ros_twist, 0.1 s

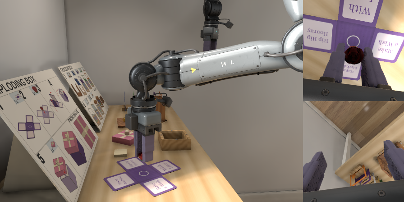R 328 -375 1069, 0 0 -100, 0 100 0, 94. L 311 269 818, 0 0 -100, -88 47 0, 29. Base. Camera 3 779 1090, 48 -85 -21, -87 -49 0

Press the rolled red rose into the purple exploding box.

right_twist: {linear: {x: 0.000, y: 0.000, z: 0.000}, angular: {x: 0.00, y: 0.00, z: 0.00}}
right_gripper: {position: 0.094}
left_twist: {linear: {x: 0.001, y: 0.001, z: -0.090}, angular: {x: 0.00, y: 0.00, z: 0.00}}
left_gripper: {position: 0.025}
cmd_vel: {linear: {x: 0.000, y: 0.000}, angular: {z: 0.00}}
